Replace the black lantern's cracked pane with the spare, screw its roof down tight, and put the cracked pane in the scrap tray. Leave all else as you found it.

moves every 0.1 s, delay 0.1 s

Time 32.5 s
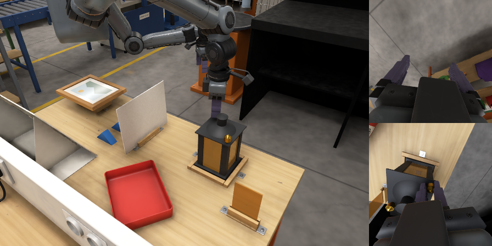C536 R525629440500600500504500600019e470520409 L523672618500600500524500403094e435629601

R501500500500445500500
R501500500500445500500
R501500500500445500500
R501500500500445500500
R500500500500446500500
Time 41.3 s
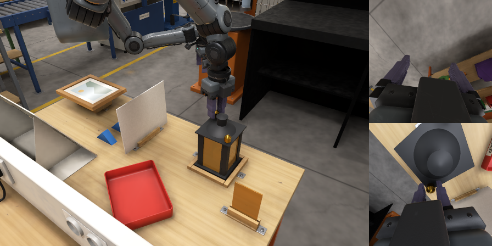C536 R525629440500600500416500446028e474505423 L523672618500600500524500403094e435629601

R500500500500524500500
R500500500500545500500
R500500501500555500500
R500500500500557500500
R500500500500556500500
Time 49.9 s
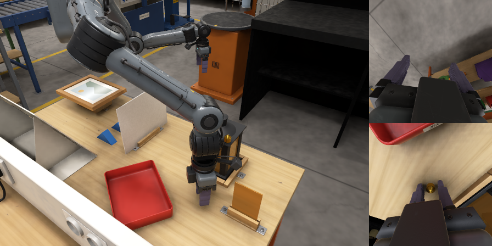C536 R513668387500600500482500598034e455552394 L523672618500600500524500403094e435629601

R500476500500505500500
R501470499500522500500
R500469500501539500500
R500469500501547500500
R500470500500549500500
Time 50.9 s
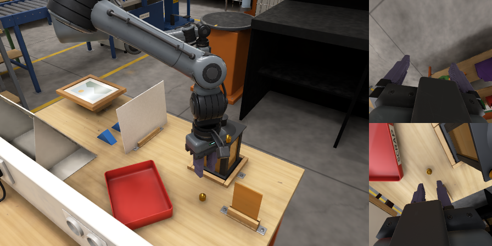C536 R514637388500600500593500536030e449531395 L523672618500600500524500403094e435629601

R506473506500549500500
R506474507500549500500
R507474509501550500500e502491503
R509475511501550501500e507481508
R510476512500549501500e510479510
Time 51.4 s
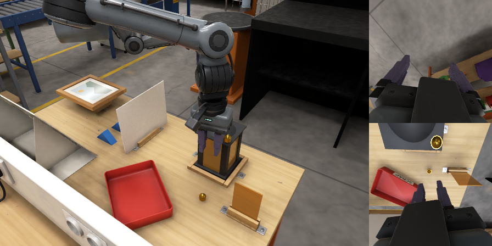C536 R518622393501600500583500445030e448527397 L523672618500600500524500403094e435629601

R512477515500549500500e510479511
R514478516500549500500e510483510
R514481517501550500500e512486510
R514483517501550500500e512484512
R514485516500549500500e512488511
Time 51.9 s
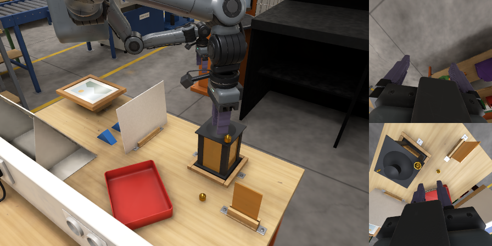C536 R525610401500600500503500400030e455517403 L523672618500600500524500403094e435629601

R513488515500549500500e511491509
R511494512500548500500e509498505
R508500509500544500500e507506500
R504505506501534500500
R502506503500523500500
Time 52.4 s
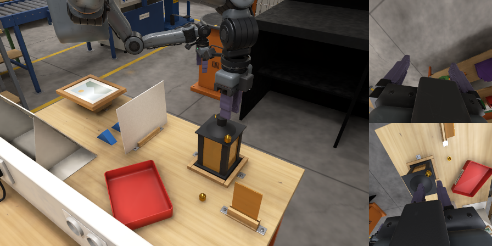C536 R531606408500600500429499429030e459516405 L523672618500600500524500403094e435629601

R501505501500512500500
hold
hold
hold
R500509500
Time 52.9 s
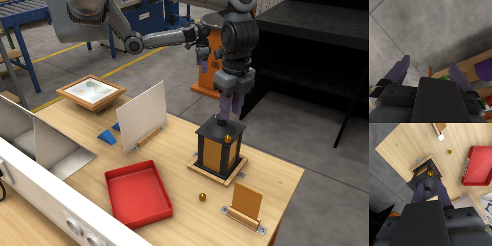C536 R531608409500600500416500446030e460519404 L523672618500600500524500403094e435629601

R500519500
R500528500
R500533500
R501532500500500499500
R500526500
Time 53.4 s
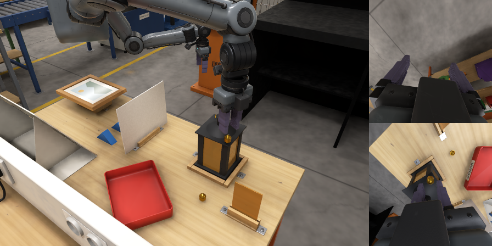C536 R531623409500600500416500446030e463526402 L523672618500600500524500403094e435629601

R500519500
R500514500
R500507500
hold
hold
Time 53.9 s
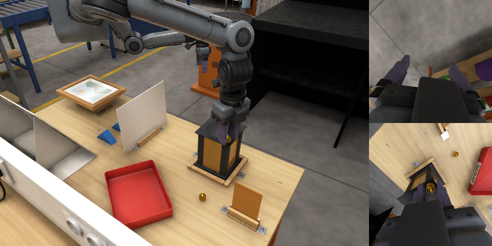C536 R531629409500600500416500446030e464529402 L523672618500600500524500403094e435629601

R500500500500500500470
hold
hold
hold
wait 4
R500500500500477500500
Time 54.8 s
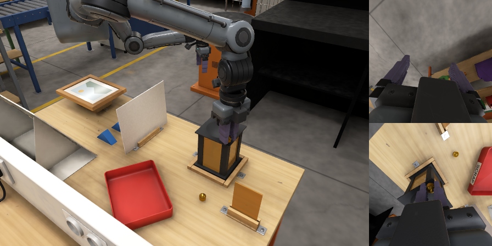C536 R531630409500600500416500446019e464529402 L523672618500600500524500403094e435629601

R500500500500453500500
R500500500500446500500
R500500500500445500500
R500500500500445500500e506482511
R500500500500446500500
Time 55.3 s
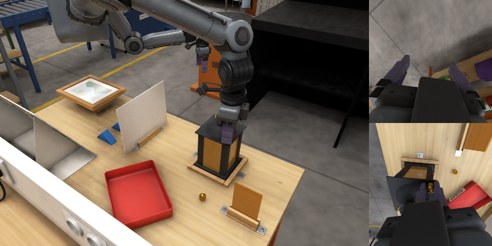C536 R531630409500600500478500402019e465524405 L523672618500600500524500403094e435629601

R500500500500446500500
R500499500500445500500
R500499500500445500500e508483515
R500499500500445500500
R500499500500445500500
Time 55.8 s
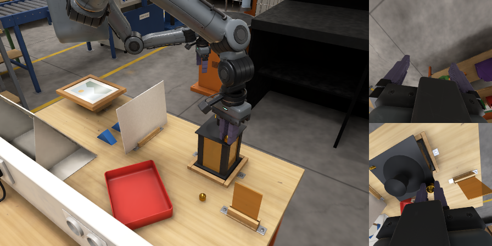C536 R531629409500600500581501441019e470513413 L523672618500600500524500403094e435629601

R500499500500446499500e509486517
R500499500500446499500
R500499500500445500500
R501499500500445500500e506493511
R501499500500446500500e502497504
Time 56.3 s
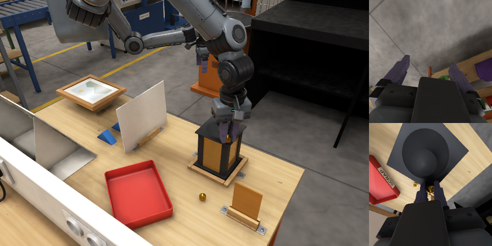C536 R531629409500600501595500532019e474508421 L523672618500600500524500403094e435629601

R501499500500446499500e501498502
R501499500500445499500e500498501
R501499500500445499500e499500499
R501499500500445499500e499500499
R501499500500445499500e499500499
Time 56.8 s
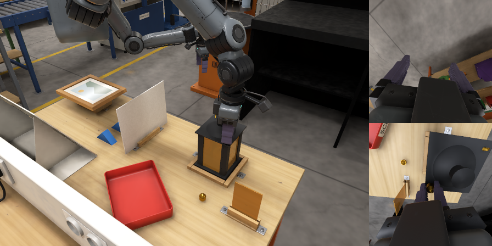C536 R531629409499600500520500598019e475507422 L523672618500600500524500403094e435629601

R501499500500446500500e498501498
R501499500500446500500e499500499
R501499500500445500500e499499500
R501499500500445500500e499500499
R500499500501449500510
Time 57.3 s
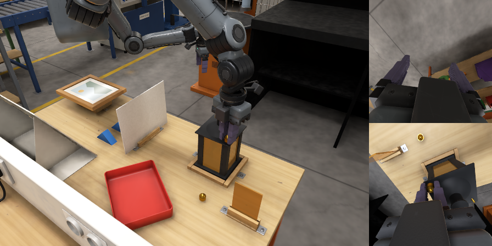C536 R531629409500600499424500565019e475507422 L523672618500600500524500403094e435629601

R500499500501469500500
R500499500500489500500
hold
hold
hold
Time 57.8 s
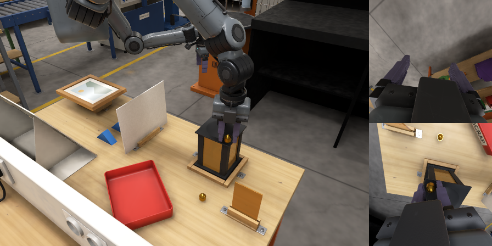C536 R531629409500600500402500521029e476506424 L523672618500600500524500403094e435629601

R500500500500505500500
R500500500500524500500
R500500500500544500500
R500501500500553500500
R500501500500555500500
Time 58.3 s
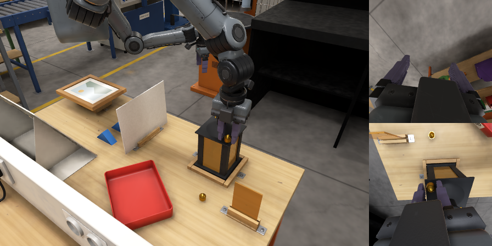C536 R531629409500600500416500554029e474508420 L523672618500600500524500403094e435629601

R500500500500555500500
R500500500500554500500
R500500500500554500500
R500500500500554500500
R500500500500555500500
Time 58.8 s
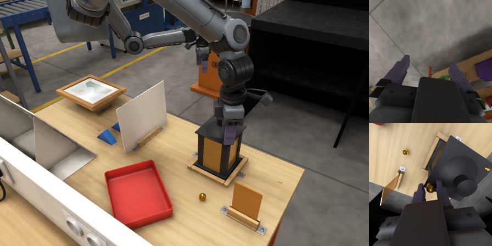C536 R531629409500600500516500599029e468517409 L523672618500600500524500403094e435629601

R500501500500555500500
R500501500500554501500
R500500500500554501500
R500500500500555500500
R500500500500555500500
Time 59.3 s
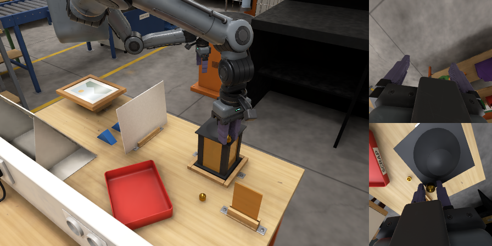C536 R531629409500600500594500534029e464526403 L523672618500600500524500403094e435629601

R500501500500554500500
R500501500500554500500
R500500500500555500500
R500500500500554501500
R500500500500554501500e500504499
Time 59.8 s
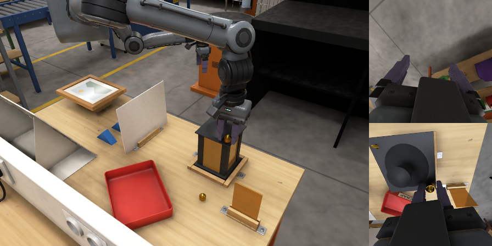C536 R531629409500600500582500443029e463533400 L523672618500600500524500403094e435629601

R500500501500555500500e499502499
R500500501500555500500e500500500
R500500500500555500500e500500500
R500500500500554500500
R500500500500554500500
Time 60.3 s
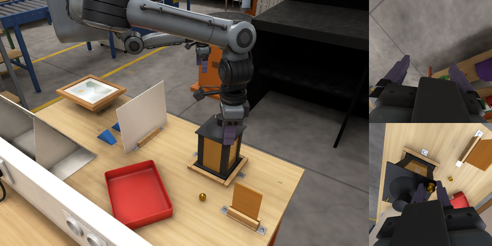C536 R531629409500600500480500402029e462536399 L523672618500600500524500403094e435629601

R500501500500555500500
R500501500500551500484
R500500500500531500500
R500500499500511500500
hold
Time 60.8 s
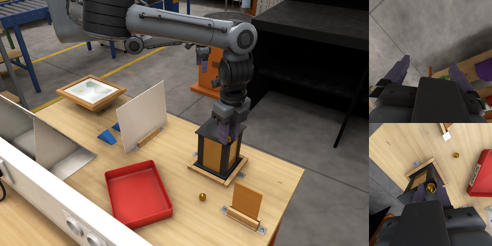C536 R531629409500600500416500445028e462539398 L523672618500600500524500403094e435629601

R500500500
hold
R500500500500499500493
R500500500500499500504
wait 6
R500500500500477500500
